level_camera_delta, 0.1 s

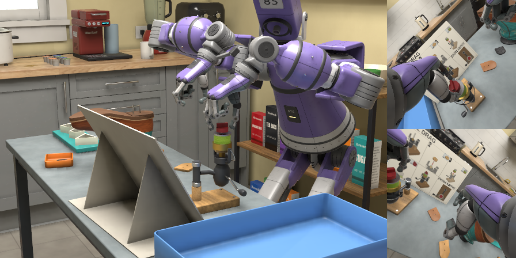R -6 345 1660, 0 100 0, -87 0 -49, 28, tips 16 17 107, 16 77 108, 6 44 74, -10 40 66. L 72 357 1479, 0 100 0, 98 0 20, 25, tips 15 -19 124, 15 -74 125, 7 -43 70, -10 -42 61. Base. Camera 575, 0 24 97, 100 0 0

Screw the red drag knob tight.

R500500500500500500499i500500500m500500500r500500500 L506497493500500500499t500500500i500500500m500500503r500501503 B500500500
